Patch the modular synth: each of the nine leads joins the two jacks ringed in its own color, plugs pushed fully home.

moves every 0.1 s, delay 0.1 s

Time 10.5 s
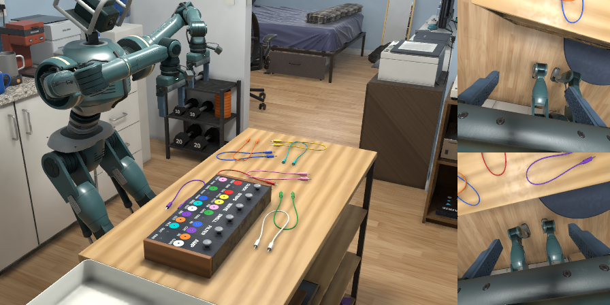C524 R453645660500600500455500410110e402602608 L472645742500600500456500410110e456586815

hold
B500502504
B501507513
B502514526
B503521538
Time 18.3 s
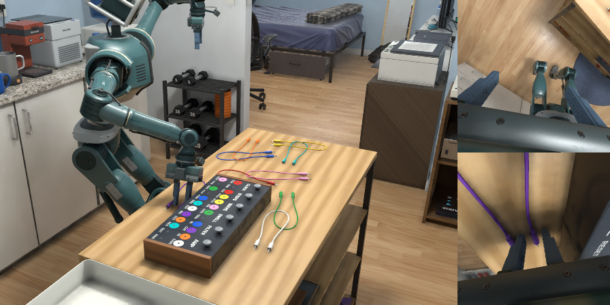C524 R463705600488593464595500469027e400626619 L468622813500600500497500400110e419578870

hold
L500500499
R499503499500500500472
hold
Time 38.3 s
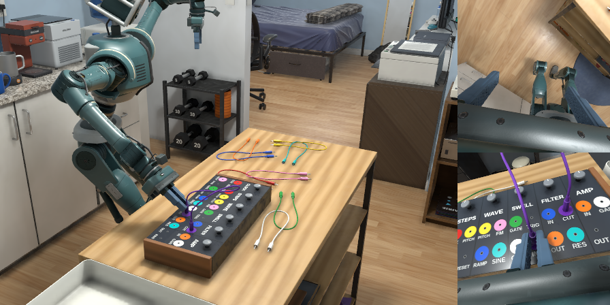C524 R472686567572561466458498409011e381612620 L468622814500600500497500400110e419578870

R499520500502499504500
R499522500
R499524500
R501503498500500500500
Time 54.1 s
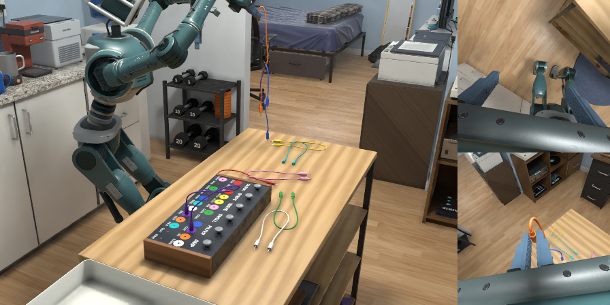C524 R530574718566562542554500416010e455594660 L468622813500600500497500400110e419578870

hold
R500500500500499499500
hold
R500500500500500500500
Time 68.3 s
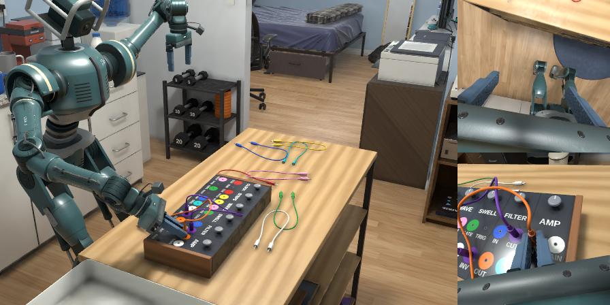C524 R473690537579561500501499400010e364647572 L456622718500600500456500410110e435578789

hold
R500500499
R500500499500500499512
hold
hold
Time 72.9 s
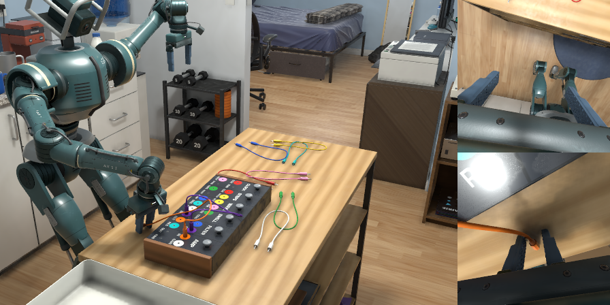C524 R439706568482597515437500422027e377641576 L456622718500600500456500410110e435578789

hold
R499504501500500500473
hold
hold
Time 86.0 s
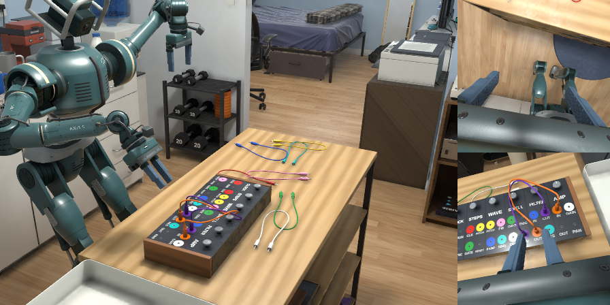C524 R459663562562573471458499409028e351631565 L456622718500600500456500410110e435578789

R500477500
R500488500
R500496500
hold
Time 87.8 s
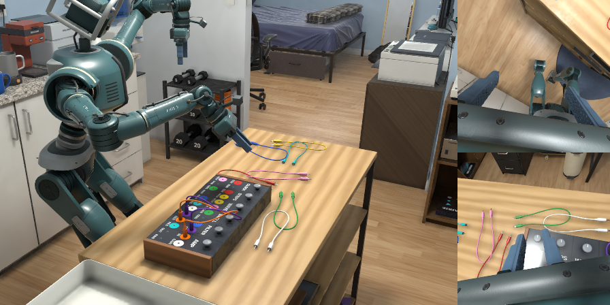C524 R523655607568573499499499400028e424627566 L456622747500600500497500400110e407578804

B522495568
B519495559
B516496551
B513496540
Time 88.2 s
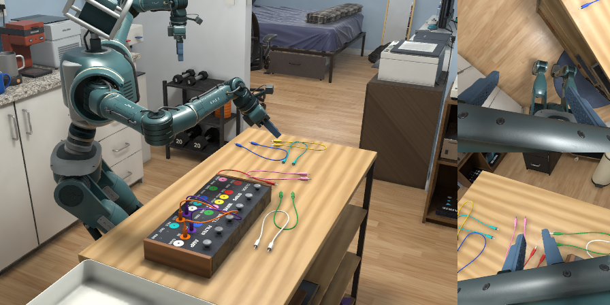C524 R545655637567573513519499402028e457627577 L452622761500600500517500401110e393578807

B509498528
B505499516
hold
hold
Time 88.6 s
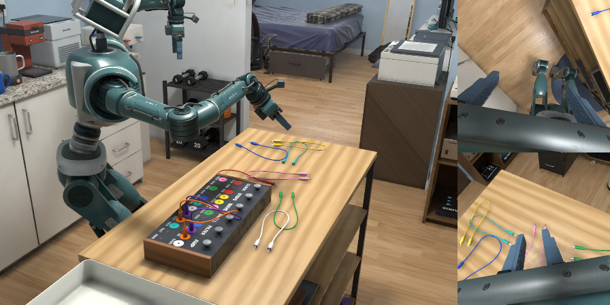C524 R553655652566573519528499404028e471627584 L449622767500600500526500403110e386578807

hold
hold
hold
R496506484498496505500
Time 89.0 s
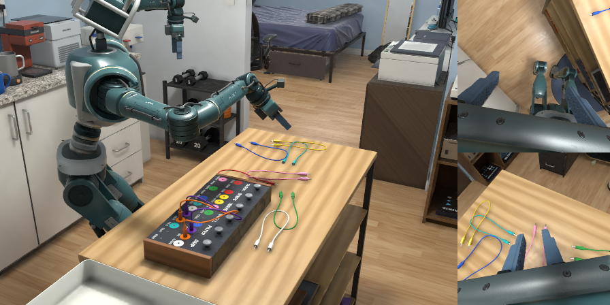C524 R553655652566573519528499404028e470627584 L449622767500600500526500403110e386578807

R493513467496491511500
R491517453495487515500
R488519447493485517500
R487517442491484518500
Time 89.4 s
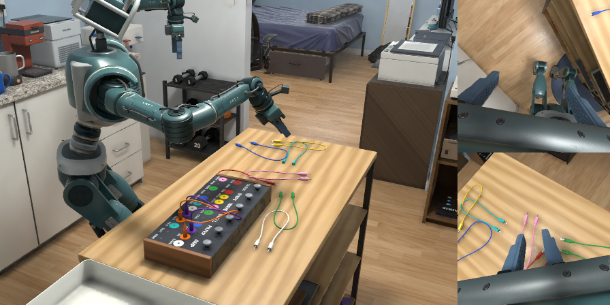C524 R550660640553582522539499408028e466627579 L449622767500600500526500403110e386578807

R487513440490483517500
R487509437489482517500
R487508437487482517500
R488510438486483516500e504493504
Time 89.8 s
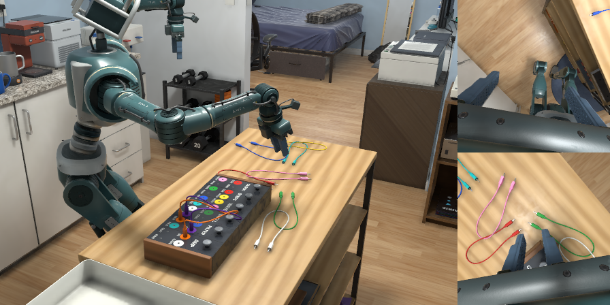C524 R545666614525595518560500420028e463626576 L449622767500600500526500403110e386578807

R489515441486484514500
R490524444486485512500
R491532448486486510500
R492535448485487509500
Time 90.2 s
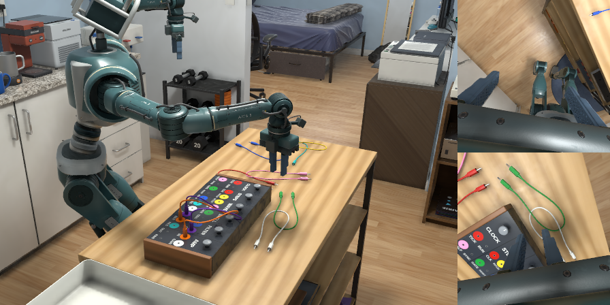C524 R540672589502600503577501436028e465624578 L448622767500600500526500403110e386578807

R492532447485487509500
R492526446485486508500
R492521446484486508500
R494514455486488506500
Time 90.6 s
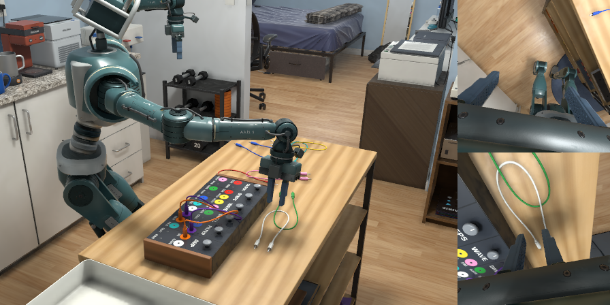C524 R536685566489598481588500453028e467628580 L449622767500600500526500403110e386578807

R496510466489491504500
R499505482494495502500
R500501494
hold
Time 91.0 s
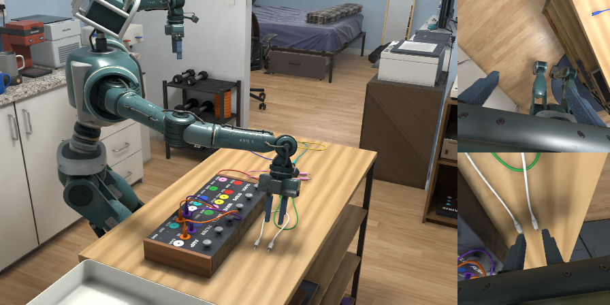C524 R534690551486593465594501465028e468630581 L449622767500600500526500403110e386578807

R500500500500500499500
hold
R500500500
R500502500
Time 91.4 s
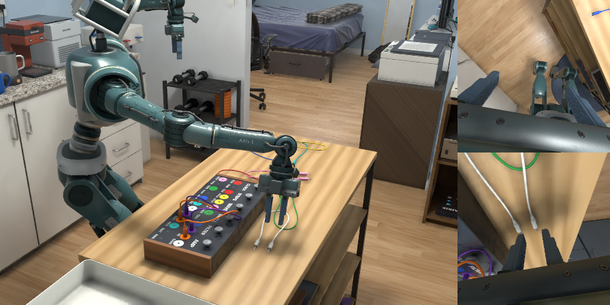C524 R534690551487593465594500465028e467630580 L449622767500600500526500403110e386578807

R499511497
R498522494
R498528491
R498528491
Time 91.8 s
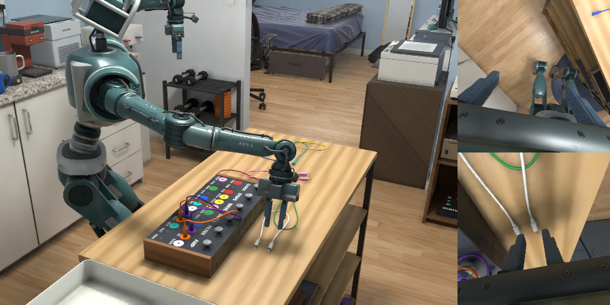C524 R533694550487593465594500465028e468632581 L449622767500600500526500403110e386578807

R498523493
R498517495
R499513496
R499509498
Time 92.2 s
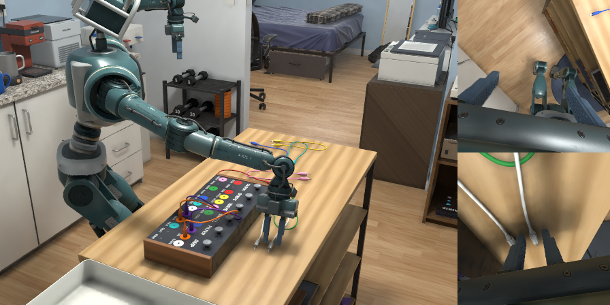C524 R533704547487593465594500465028e469636583 L449622767500600500526500403110e386578807

R500506499
hold
R500506499501499500472
hold
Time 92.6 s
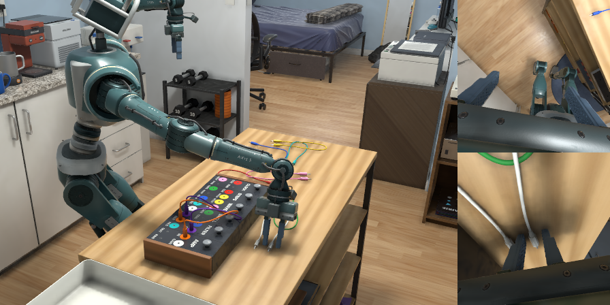C524 R532705546487593465594500465028e469637584 L448622767500600500526500403110e386578807

R500506499500500500500
hold
hold
hold
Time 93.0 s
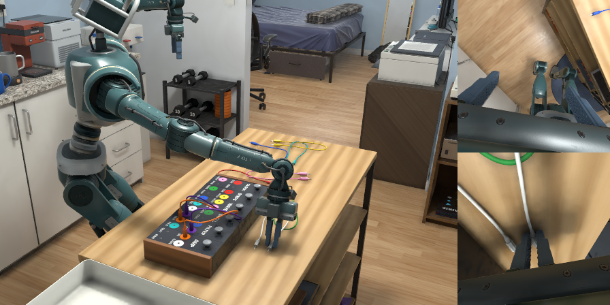C524 R532705546487593465594500465011e469637584 L448622767500600500526500403110e386578807

hold
hold
R500492500e497491494
R501478501501501500500
R501464503504504499500
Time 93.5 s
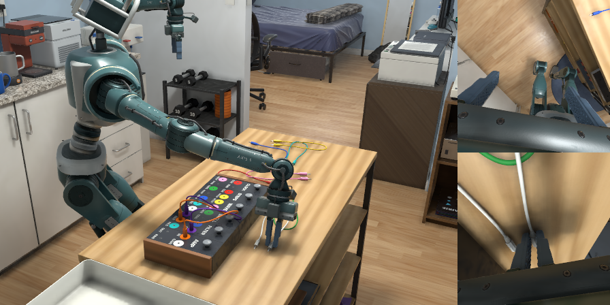C524 R533705546487593465594500466011e469636583 L449622767500600500526500403110e386578807

R501457506508507497500
R503451509513512494500
R505447511517516491500
R507444514519519489500
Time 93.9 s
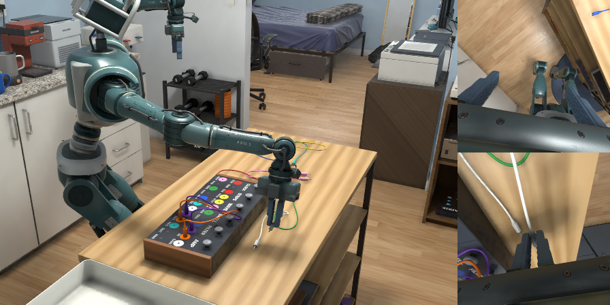C524 R533687549489597477590500456011e467628580 L449622767500600500526500403110e386578807

R508441515519520487500
R508441515519521485500
R509441514518521483500e482485484
R510439513517521481500e478488482
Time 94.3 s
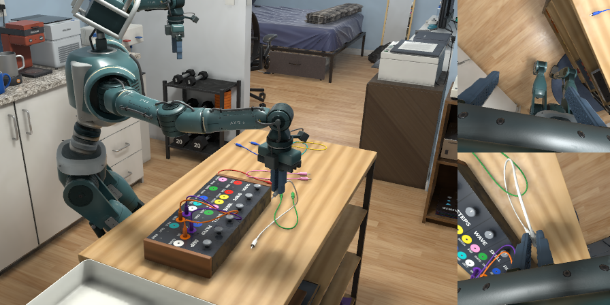C524 R537663555505600505573500432011e464620576 L449622767500600500526500403110e386578807

R511439513515521480500e477492482
R511440512513521480500e476494483
R511439511512521478500
R511437510511521477500
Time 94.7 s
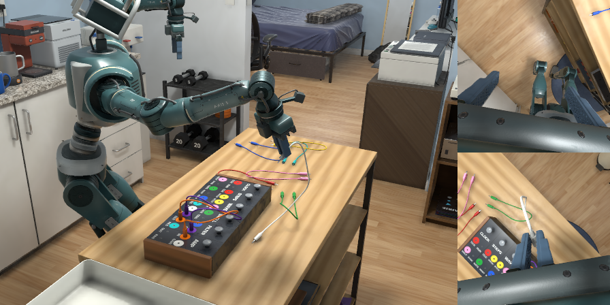C524 R541637560537591520548499413011e454616569 L449622767500600500526500403110e386578807

R511437508509522476500
R511437507506521476500
R510437507505521476500
R509438506503521476500
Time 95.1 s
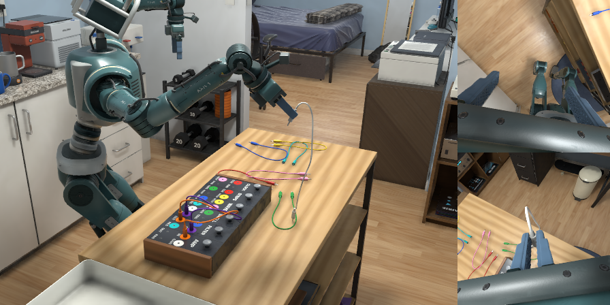C524 R546611564571569513519499402011e446616564 L449622767500600500526500403110e386578807

R508442505501519477500
R506454504500515482500
R504467503500511487500
R503482501499506492500
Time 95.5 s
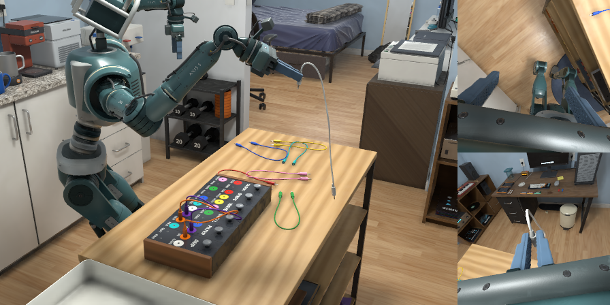C524 R549587566590543493492500400011e446615564 L449622767500600500526500403110e386578807

R501494500499502497500
hold
hold
hold
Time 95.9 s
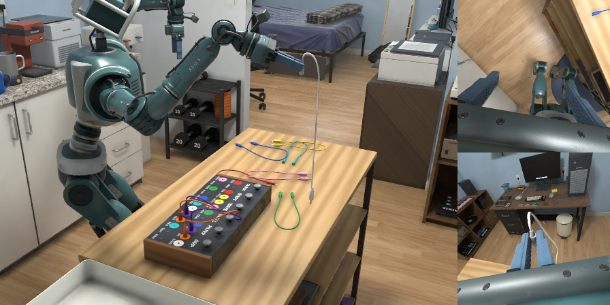C524 R550582566592537488487500401011e447615565 L449622767500600500526500403110e386578807

R500501500
R501502500
hold
hold
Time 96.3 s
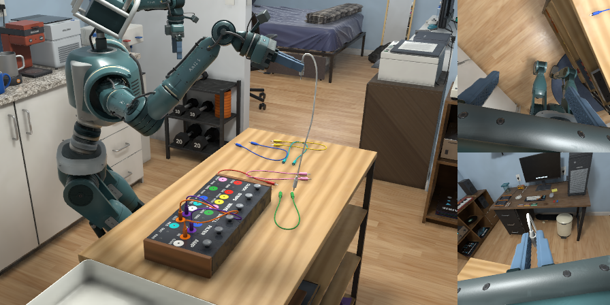C524 R550582566592537488487500401011e447615565 L449622767500600500526500403110e386578807

hold
hold
hold
hold
